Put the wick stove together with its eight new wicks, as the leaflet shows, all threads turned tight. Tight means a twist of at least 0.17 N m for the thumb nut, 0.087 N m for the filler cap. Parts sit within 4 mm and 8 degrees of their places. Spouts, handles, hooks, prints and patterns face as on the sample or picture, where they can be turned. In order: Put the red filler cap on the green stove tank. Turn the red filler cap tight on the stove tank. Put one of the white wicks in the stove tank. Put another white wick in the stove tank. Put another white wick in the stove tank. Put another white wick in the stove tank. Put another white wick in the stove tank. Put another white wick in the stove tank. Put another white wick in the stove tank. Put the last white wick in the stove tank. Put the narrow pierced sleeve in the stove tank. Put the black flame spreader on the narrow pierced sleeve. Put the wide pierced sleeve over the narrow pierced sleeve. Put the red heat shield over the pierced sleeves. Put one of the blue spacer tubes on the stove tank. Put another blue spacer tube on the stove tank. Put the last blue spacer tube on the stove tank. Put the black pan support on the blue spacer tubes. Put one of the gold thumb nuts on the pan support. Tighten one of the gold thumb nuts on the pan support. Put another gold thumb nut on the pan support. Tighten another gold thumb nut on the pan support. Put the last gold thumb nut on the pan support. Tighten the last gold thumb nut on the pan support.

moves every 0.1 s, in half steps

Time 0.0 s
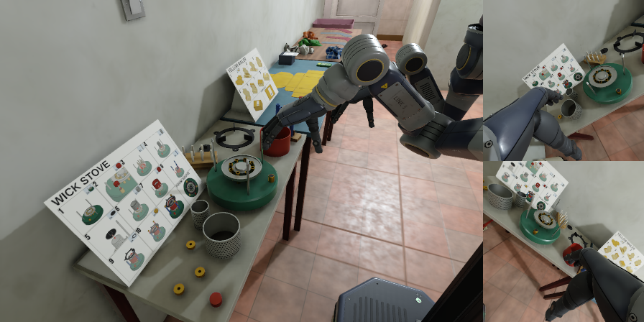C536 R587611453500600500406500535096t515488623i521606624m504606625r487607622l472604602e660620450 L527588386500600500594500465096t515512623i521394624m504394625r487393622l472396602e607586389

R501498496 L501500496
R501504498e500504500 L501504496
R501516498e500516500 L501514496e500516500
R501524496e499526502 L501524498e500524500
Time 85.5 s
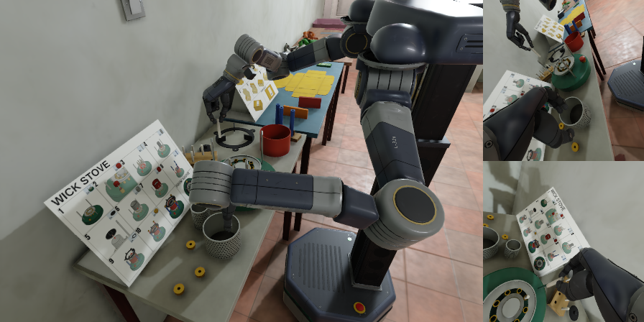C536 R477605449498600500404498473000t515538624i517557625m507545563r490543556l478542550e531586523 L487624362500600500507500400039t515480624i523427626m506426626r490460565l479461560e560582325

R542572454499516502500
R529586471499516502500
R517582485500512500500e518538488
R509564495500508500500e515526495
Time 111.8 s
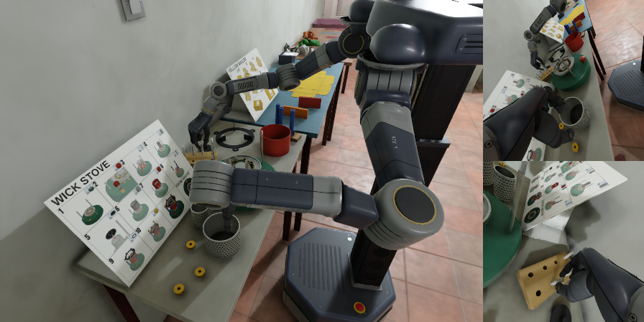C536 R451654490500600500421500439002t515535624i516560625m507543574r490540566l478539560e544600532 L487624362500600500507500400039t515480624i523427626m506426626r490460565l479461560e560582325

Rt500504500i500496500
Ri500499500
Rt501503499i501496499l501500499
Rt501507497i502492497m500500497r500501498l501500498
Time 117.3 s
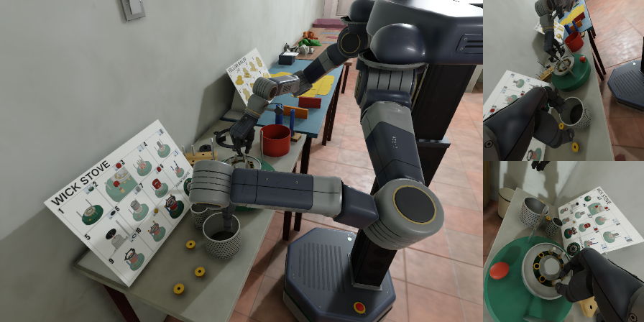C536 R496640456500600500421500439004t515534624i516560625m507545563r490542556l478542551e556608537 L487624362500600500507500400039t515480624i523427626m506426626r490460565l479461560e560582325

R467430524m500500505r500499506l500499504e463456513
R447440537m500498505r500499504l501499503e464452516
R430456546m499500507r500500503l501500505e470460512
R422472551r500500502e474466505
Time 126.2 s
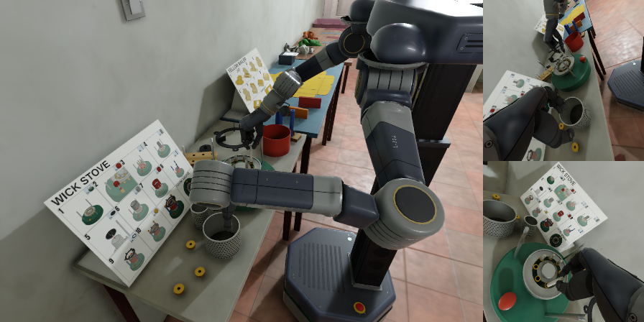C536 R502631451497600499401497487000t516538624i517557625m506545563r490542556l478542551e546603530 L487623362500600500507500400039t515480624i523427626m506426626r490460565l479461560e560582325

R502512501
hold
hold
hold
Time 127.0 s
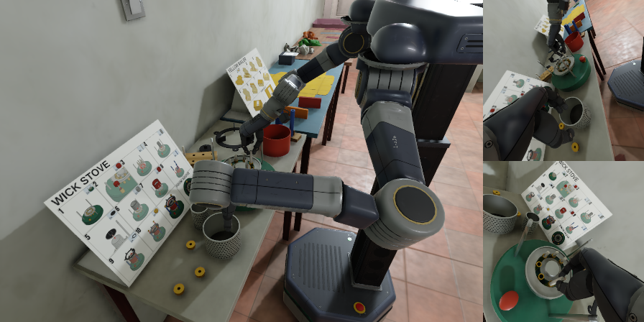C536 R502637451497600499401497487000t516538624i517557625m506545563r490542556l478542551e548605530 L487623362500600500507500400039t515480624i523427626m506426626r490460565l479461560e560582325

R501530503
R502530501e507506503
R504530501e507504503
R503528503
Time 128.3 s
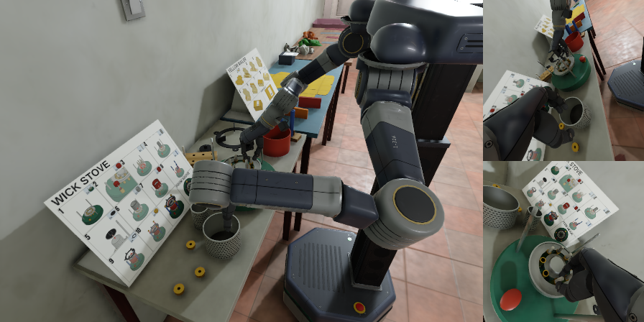C536 R502643451497600499401497487002t515536624i517559625m506545563r490542556l478542551e550607531 L487624362500600500507500400039t515480624i523427626m506426626r490460565l479461560e559582325

R501452503i500504500
R486430507500502500500t500496500m500500502r500499502l500499501e467472496
R469418513500504500500i499502500m500501504r501497503l501497503e458460496
R446426522501506498500t500497500i499501500m500498507r500499505l500499504e463458501
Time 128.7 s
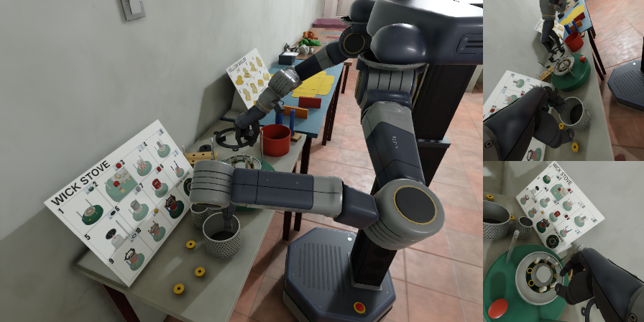C536 R497627453497600499401497489008t515531624i516563625m506545566r490540558l478540553e544601530 L487623362500600500507500400039t515480624i523427626m506426626r490460565l479461560e560582325

R425444531501506498500i499501500m500499504r500500504l501498504e471460503
R413460534500506500500m500498505r500500503l501499505e476464506
R408474537498506499500m500499504r500501504e480468503
R405484538498506499500e482472502
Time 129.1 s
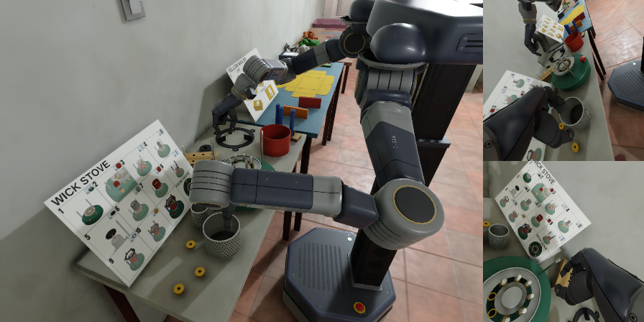C536 R477620461499600499400499493008t515530624i516564625m507543572r490541564l479539558e538593531 L487624362500600500507500400039t515480624i523427626m506426626r490460565l479461560e560582325

R405490538500504500500m500500502r500500502l500500502
R405498538502504501500m500501502r500500502
R405506538499506502500
R407514539499506502500r500500501e480478481
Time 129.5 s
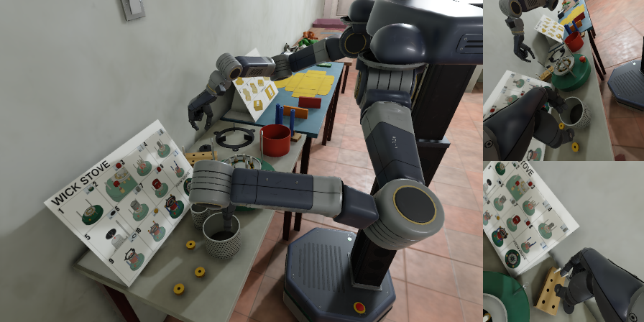C536 R455620469499600499400499497009t515530624i516564625m507543574r490541566l479539560e534588528 L487623362500600500507500400039t515480624i523427626m506426626r490460565l479461560e560582325

R410524537500506500500
R414540537502506501500
R423556532501506503500
R438572525499506502500
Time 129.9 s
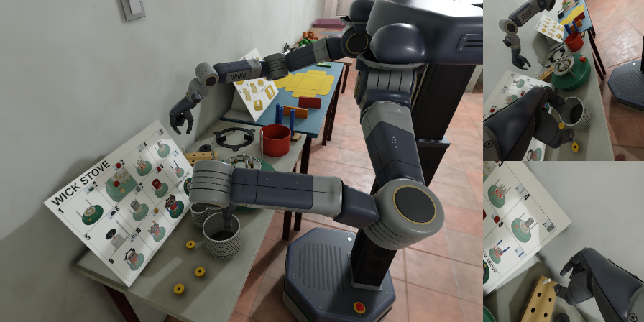C536 R438628476500600500400500501009t515530624i516564625m507544574r490541566l479539560e529585521 L487623362500600500507500400039t515480624i523427626m506426626r490460565l479461560e560582325

R458584518
R479576511502504501500
R493558506
R501532503
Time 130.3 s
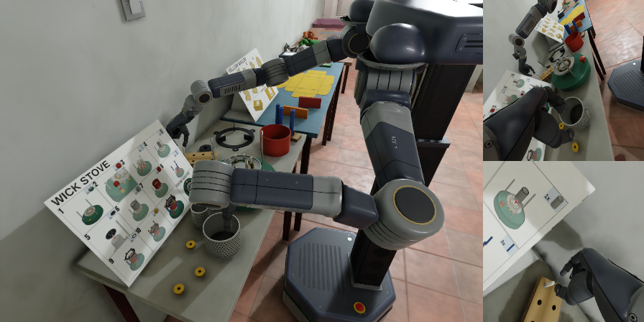C536 R431645478501600500400501504009t515530624i516564625m507544574r490541566l479539560e528588513 L487624362500600500507500400039t515480624i523427626m506426626r490460565l479461560e560582325

hold
hold
R504500501
hold
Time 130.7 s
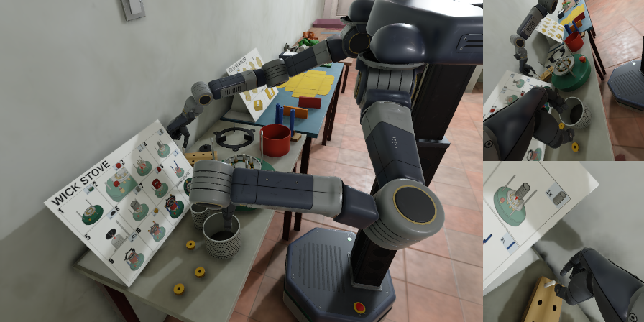C536 R431645478500600500400500504009t515530624i516564625m507544574r490541566l479539560e528588513 L487623362500600500507500400039t515480624i523427626m506426626r490460565l479461560e560582325

hold
R504518500e500500496
R504536500e501506487
R504538500e502510484
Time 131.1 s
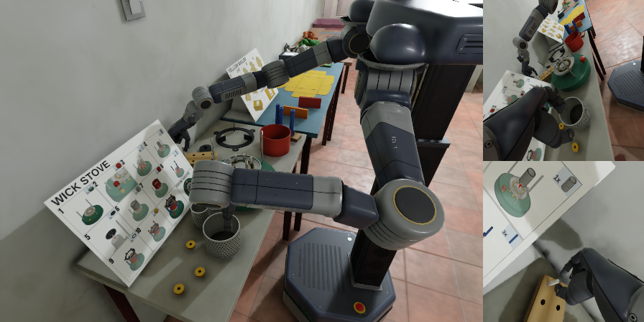C536 R432651478500600500400500504009t515530624i516564625m507544574r490541566l479539560e529589512 L487623362500600500507500400039t515480624i523427626m506426626r490460565l479461560e560582325

R504532500e501508486
R504518501
hold
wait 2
Rt500504500i500497500
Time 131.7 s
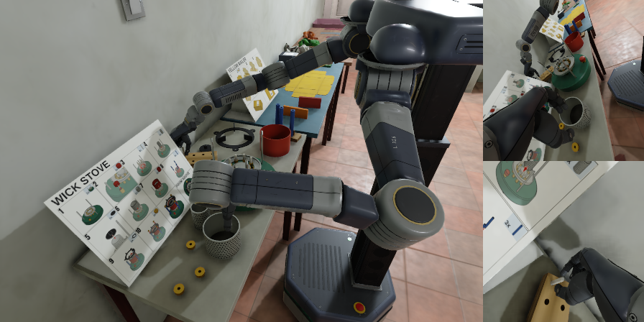C536 R432654478500600500400500504009t515530624i516564625m507544574r490541566l479539560e529590510 L487623362500600500507500400039t515480624i523427626m506426626r490460565l479461560e560582325

hold
Ri500496500
Rt500503500i500496500
Ri500496500
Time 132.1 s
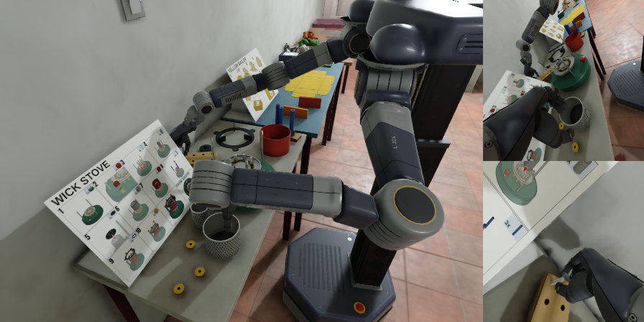C536 R432654478500600500400500504002t515534624i516560625m507544574r490541566l479539560e529590510 L487624362500600500507500400039t515480624i523427626m506426626r490460565l479461560e560582325

Rt499503500i500496500
Rt500503500i501496500
Rt500499500i500499500
Rt501504498i501495498m500500499r500500499l500500499
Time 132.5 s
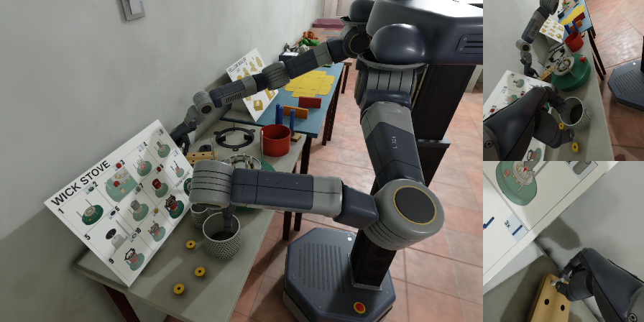C536 R432654478500600500400500504000t515535624i516557626m507544574r490541566l479539560e529590510 L487623362500600500507500400039t515480624i523427626m506426626r490460565l479461560e560582325

Rt501509497i501491497m500500497r500500497l501500497
Rt501511497i501491497
Rm500500497r500500497l501501497
R504486501i502490496m500500497r500500497l501501497
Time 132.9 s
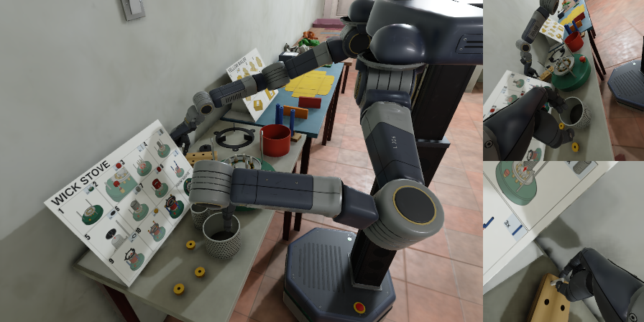C536 R432654478500600500400500504000t515537624i516556625m507544572r490541563l479539557e529590510 L487624362500600500507500400039t515480624i523427626m506426626r490460565l479461560e560582325

R504466501m500500497
R503444503499498502500m500500497r500500497l500500498
R503426503499492502500
R504412500500484500500t501510497i501491497m500500497r500501497l500500498
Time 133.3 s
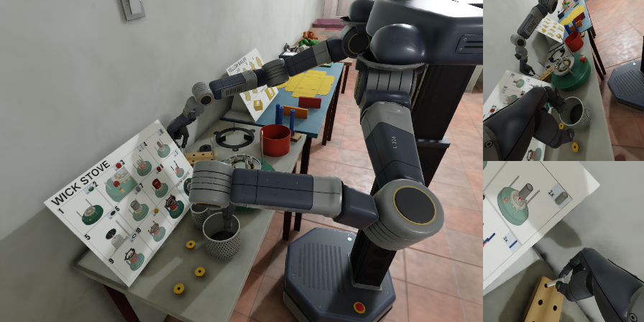C536 R432643478499600500400499501000t515537624i517556625m507544568r490541559l479540554e529588515 L487624362500600500507500400039t515480624i523427626m506426626r490460565l479461560e560582325

R510404497500480500500e492464527
R516400493500478500500m500500497r500501498l500501498
R524400488500476500500
R535406482498474499500
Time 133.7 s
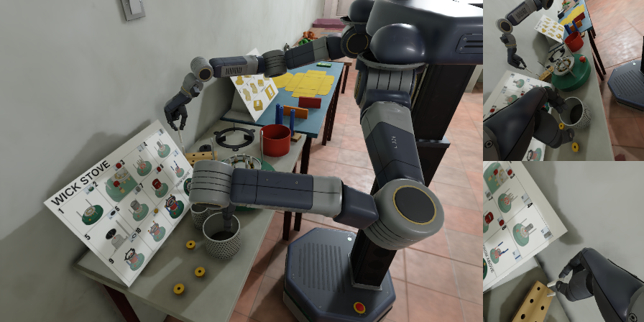C536 R435621476499600500401499484000t515537624i516556625m507544564r490542557l479541551e528581521 L487624362500600500507500400039t515480624i523427626m506426626r490460565l479461560e560582325

R549418474498472499500i502490496m500501498r499501499l500501499
R560430468500468500500
R569442461500466500500e506490522
R578458456500466500500e507494520
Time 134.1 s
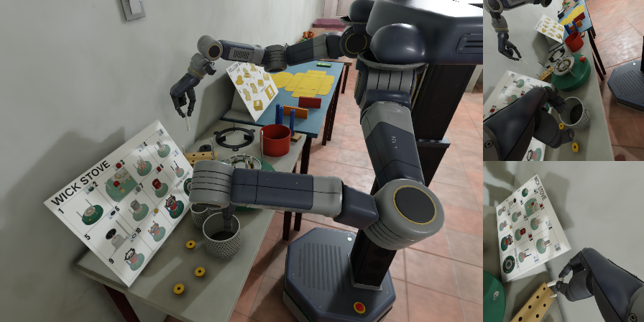C536 R447605468499600500408498461000t515537624i517556625m507545563r490542556l478541551e529578527 L487623362500600500507500400039t515480624i523427626m506426626r490460565l479461560e560582325

R584472451500468500500e507504514
R587484448498470499500e509512510
R587494448498470499500
R589502449499470497500
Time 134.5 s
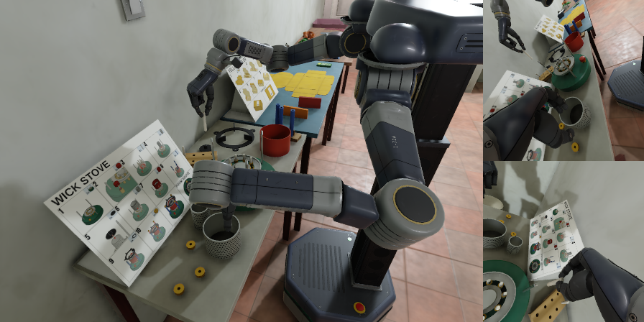C536 R465601457498600499420498440000t515537624i517556625m507545563r490542556l478542551e532580530 L487623362500600500507500400039t515480624i523427626m506426626r490460565l479461560e560582325

R589508449499470497500
R584516450500468500500e507520498
R579524452500466500500e508522497
R573534458498468499500e511530494
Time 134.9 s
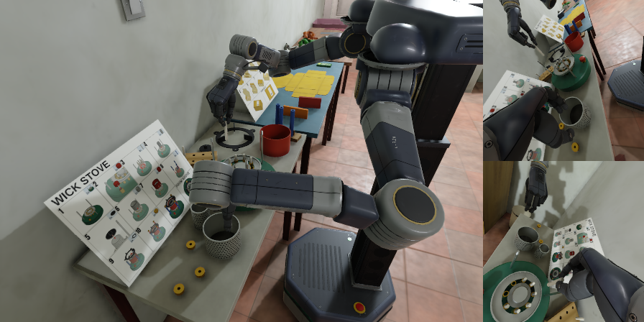C536 R482604447498600499435498424000t515537624i517556625m507545563r490542556l478542551e534585530 L487624362500600500507500400039t515480624i523427626m506426626r490460565l479461560e560582325

R567546462498470499500e515536495
R557564469500472500500e519540495
R544578475500476500500e526546495
R529578486498480499500e527542498
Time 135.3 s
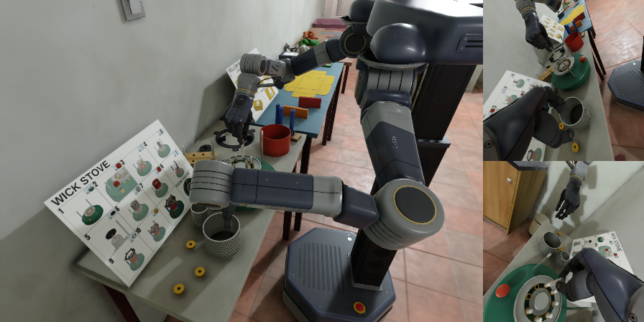C536 R496619437499600498455498411000t515537624i517556625m507545563r490542556l478542551e538594528 L487623362500600500507500400039t515480624i523427626m506426626r490460565l479461560e560582325

R515564495498486499500
R507540498500492500500
R504514500499496502500
Rt502510497i501491497r500501500
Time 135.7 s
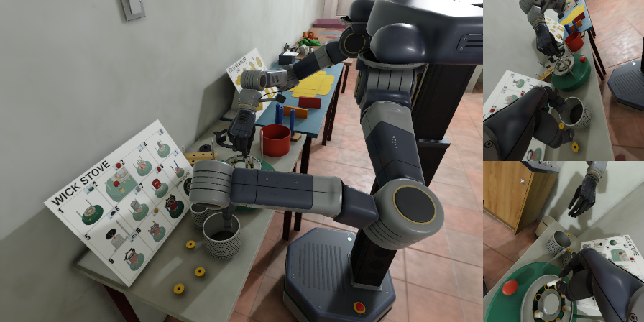C536 R498628436499600498462497408000t515537624i517556625m507545563r490542556l478542551e541599528 L487624362500600500507500400039t515480624i523427626m506426626r490460565l479461560e560582325

R501498503500500500500
hold
hold
hold
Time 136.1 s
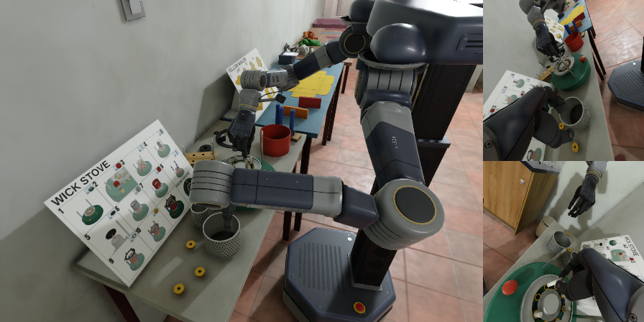C536 R498628436499600498462497408000t516537624i516557625m507545563r490543556l478542551e541599528 L487624362500600500507500400039t515480624i523427626m506426626r490460565l479461560e560582325

R501506503503500499500
R499512504504500500500
R499510502
R502508501
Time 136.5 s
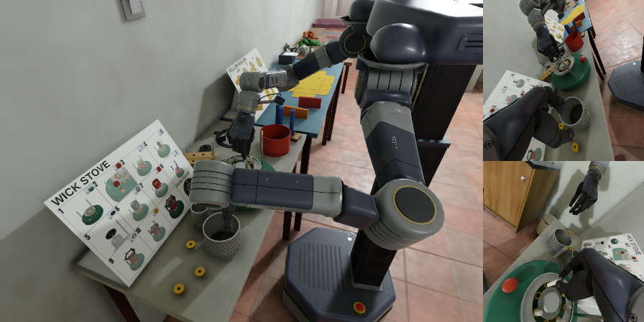C536 R497630437499600500462499407000t516537624i516557625m507545563r490543556l478542551e541599528 L487624362500600500507500400039t515480624i523427626m506426626r490460565l479461560e560582325

R502514501
R501516503
R503510503
hold
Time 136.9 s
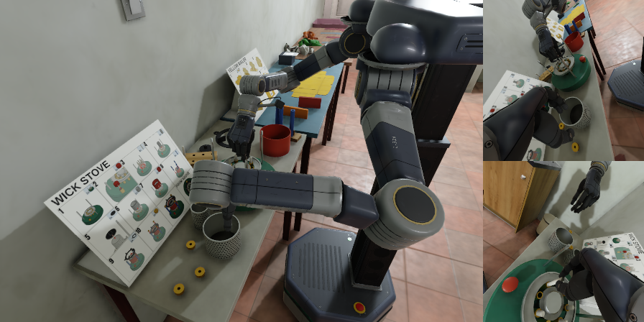C536 R497633437499600500462499407000t516537624i516557625m507545563r490543556l478542551e542601528 L487623362500600500507500400039t515480624i523427626m506426626r490460565l479461560e560582325

hold
R502500501
R502502501
R502512501
